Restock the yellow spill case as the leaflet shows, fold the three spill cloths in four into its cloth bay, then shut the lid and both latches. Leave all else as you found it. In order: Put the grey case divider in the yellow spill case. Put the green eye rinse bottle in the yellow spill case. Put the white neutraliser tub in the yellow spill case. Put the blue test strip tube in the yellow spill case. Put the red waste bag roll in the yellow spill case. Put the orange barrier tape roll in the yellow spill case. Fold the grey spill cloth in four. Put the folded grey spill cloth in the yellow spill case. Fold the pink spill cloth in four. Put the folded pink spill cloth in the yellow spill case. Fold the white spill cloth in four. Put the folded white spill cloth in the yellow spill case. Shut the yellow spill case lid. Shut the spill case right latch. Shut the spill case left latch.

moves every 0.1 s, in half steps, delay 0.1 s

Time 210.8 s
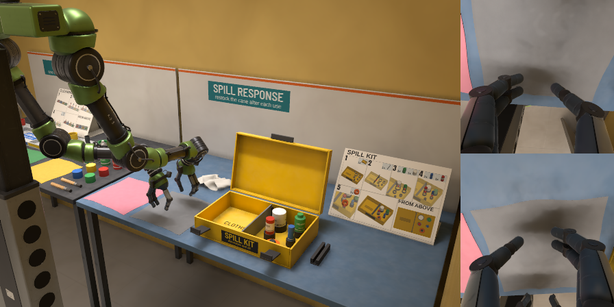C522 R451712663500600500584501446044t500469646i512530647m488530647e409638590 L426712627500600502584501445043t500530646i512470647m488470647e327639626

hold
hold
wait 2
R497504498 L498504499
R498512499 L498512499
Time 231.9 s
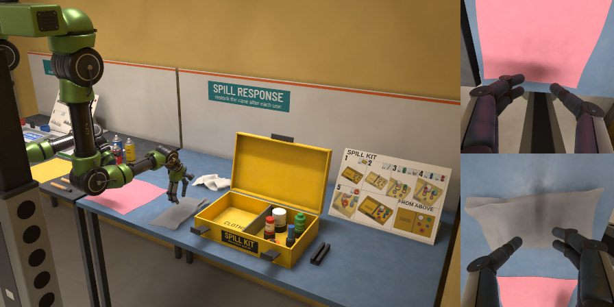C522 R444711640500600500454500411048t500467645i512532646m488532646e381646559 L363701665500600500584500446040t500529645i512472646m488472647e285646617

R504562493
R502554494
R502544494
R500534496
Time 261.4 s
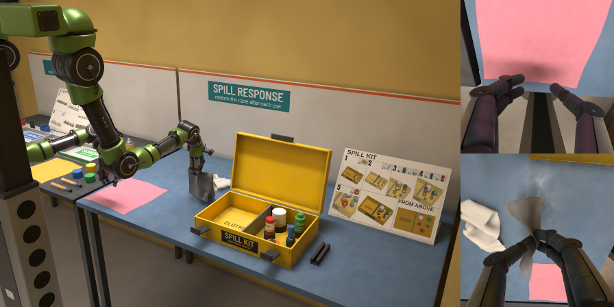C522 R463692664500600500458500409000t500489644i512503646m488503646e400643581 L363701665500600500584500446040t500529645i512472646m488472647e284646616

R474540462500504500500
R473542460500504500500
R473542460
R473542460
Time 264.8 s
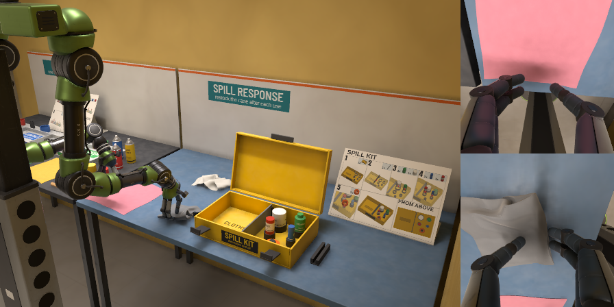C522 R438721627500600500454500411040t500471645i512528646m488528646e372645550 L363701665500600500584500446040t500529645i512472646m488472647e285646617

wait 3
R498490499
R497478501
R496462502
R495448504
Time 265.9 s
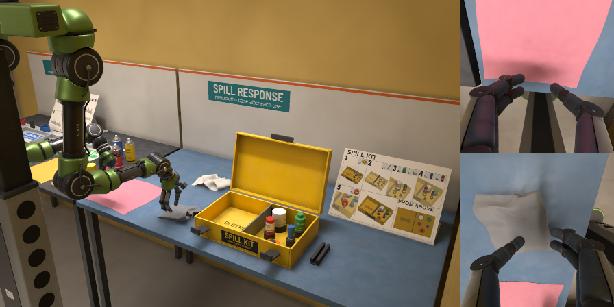C522 R438709628500600501454501411040t500471646i512528646m488528646e371644549 L363701665500600500584500446040t500529645i512472646m488472647e285646617

R491444514
R494456510
R496472507
hold
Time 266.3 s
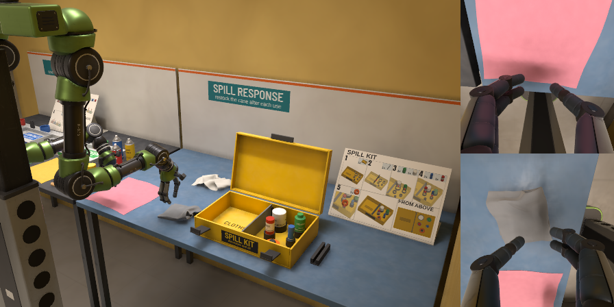C522 R437702630500600500454500411040t500471646i512528646m488528646e372644549 L363701665500600500584500446040t500529645i512472646m488472647e285646617

hold
hold
hold
R501508498500498500500
R505518496
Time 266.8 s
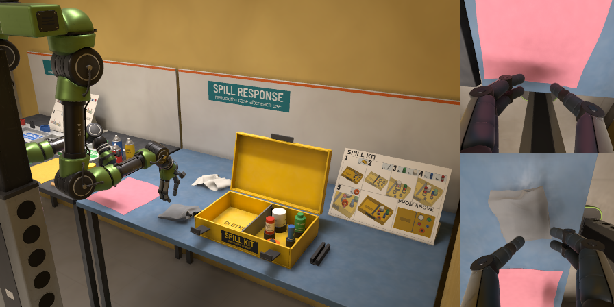C522 R437701631500600500454500411040t500471646i512528646m488528646e372645549 L363701665500600500584500446040t500529645i512472646m488472647e285646617

R512534496500496500500
R517546496500494500500
R520556494500492500500
R520558494500492500500
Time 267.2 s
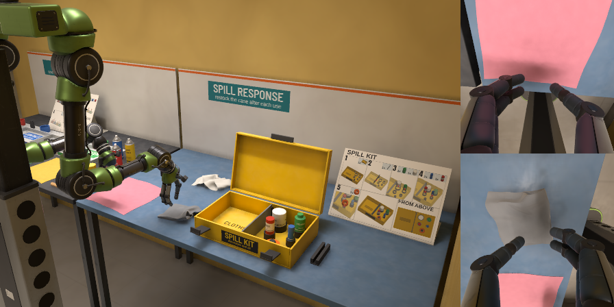C522 R439708630500600500457500410040t500471646i512528646m488528646e373645551 L363701665500600500584500446040t500529645i512472646m488472647e285646617

R519556496501492498500
R517550496
R509542496500496500500
R505534496
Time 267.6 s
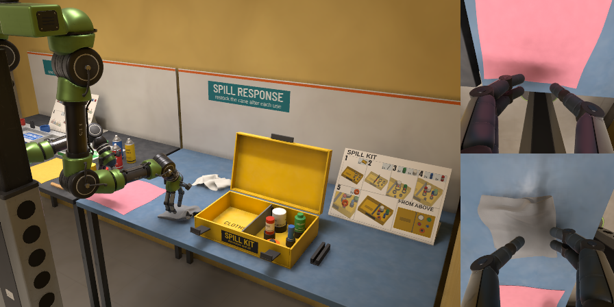C522 R442716630500600500460500408040t500471646i512528646m488528646e375645553 L363701665500600500584500446040t500529645i512472646m488472647e285646617

R502530497
R501528498
R498526499
R498524499
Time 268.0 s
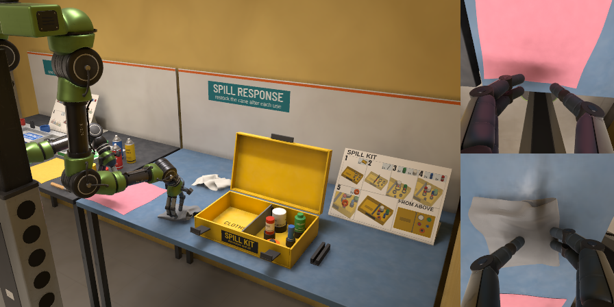C522 R442721630500600500461500408040t500471646i512528646m488528646e376645554 L363701665500600500584500446040t500529645i512472646m488472647e285646617

R498522499
R498516499
hold
R497508498m500501501
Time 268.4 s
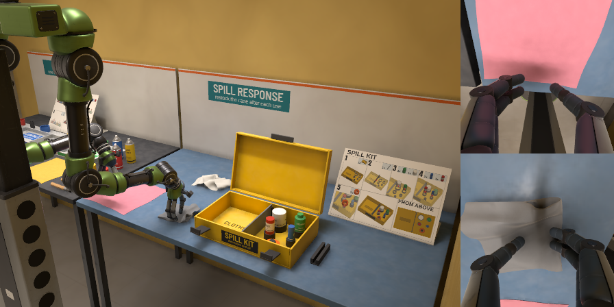C522 R442723630500600500461500408039t500471646i512528646m488527646e376645555 L363701665500600500584500445040t500529645i512472646m488472647e285646617

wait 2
Rm500502501
Ri500501501
hold
Rt500505500i500496501m500497501
Rm500496500
Rt500505500i500495500m500496500
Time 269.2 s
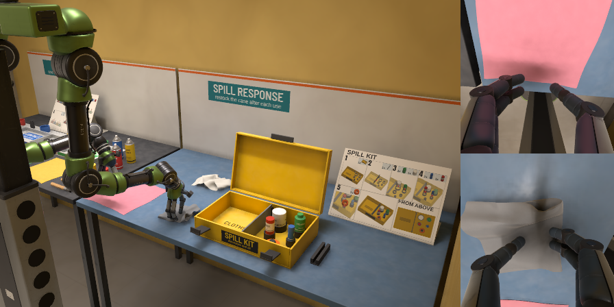C522 R442723630500600500461500408034t500474645i512526647m488525647e376646555 L363701665500600500584500446040t500529645i512472646m488472647e285646617

Rt500505500i500495500m500495500
Rt500505500i500495500
Rt500505500i500495500m500496500
Rt500505500i500495500m500496500
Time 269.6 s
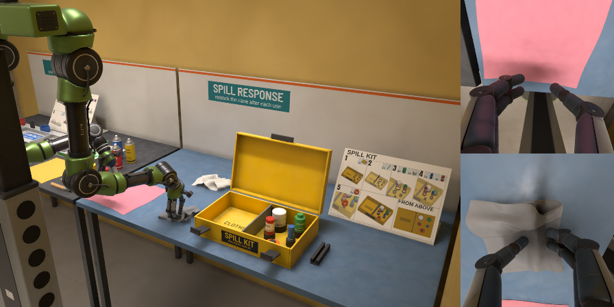C522 R442723630500600500461500408025t500479645i512521646m488521646e376646555 L363701665500600500584500446040t500529645i512472646m488472647e285646617

Rt500505500i500495500m500496500
Rt500505500i500495500m500496500
Rt500505500i500495500m500496500
Rt500505500i500495500m500496500
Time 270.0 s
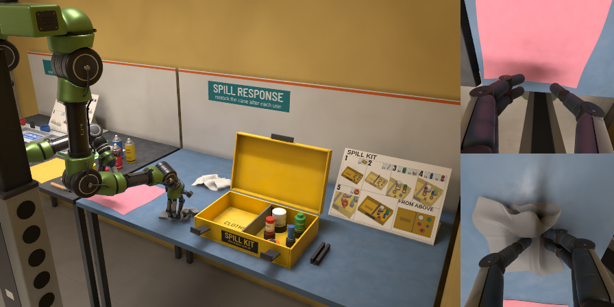C522 R442723630500600500461500408016t500483645i512516646m488517646e376646555 L363701665500600500584500446040t500529645i512472646m488472647e285646617

Rt500505500m500496500
Rt500505500i500495500m500496500
Rt500501500i500495500m500496500
Ri500495500m500496500
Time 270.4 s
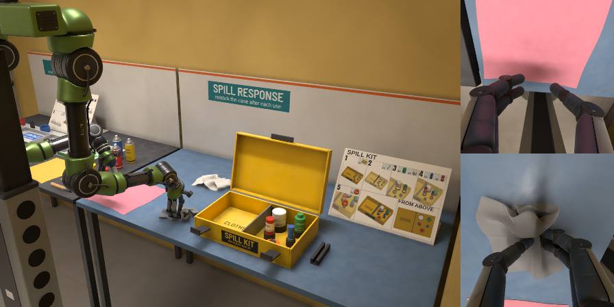C522 R442723630500600500461500408011t500486646i512513647m488514646e376645555 L363701665500600500584500446040t500529645i512472646m488472647e285646617

Ri500495500m500495500
Ri500494500m500495500
Ri500494500m500495500
Ri500499500m500494500
Ri500500499
Rm500494499
Rt500507498i500494498m500495498
Rt500514494i500487496m500490495
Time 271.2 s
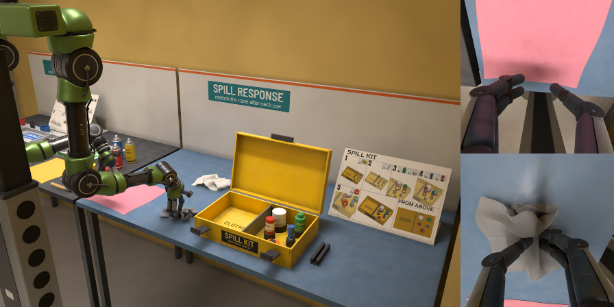C522 R442723630500600500461500408008t500485646i512510647m488509647e376646555 L363701665500600500584500445040t500529645i512472646m488472647e285646617

Rt500521489i500482492m500484492
Rt500521489i500482492m500484492
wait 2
R498502499
R498496499
R500488500
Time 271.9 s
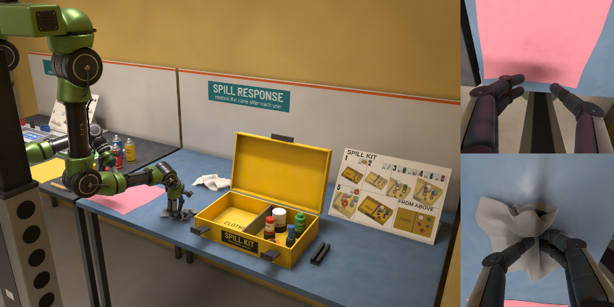C522 R442723630500600500461500408003t500487644i512508646m488508646e376646555 L363701665500600500584500446040t500529645i512472646m488472647e285646617

R502480501
R502474501
R501468503i500484493
R501466503
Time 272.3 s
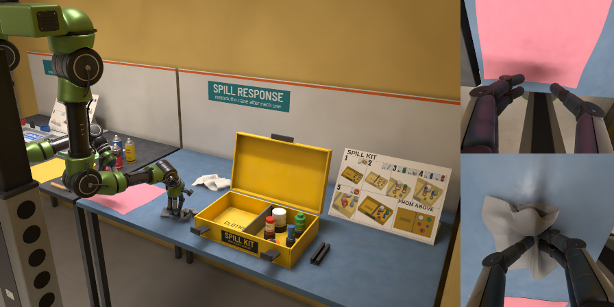C522 R443720630500600500461500408003t500487644i512507646m488508646e376646555 L363701665500600500584500446040t500529645i512472646m488472647e285646617

R501468503
R501472503
R502478501
hold
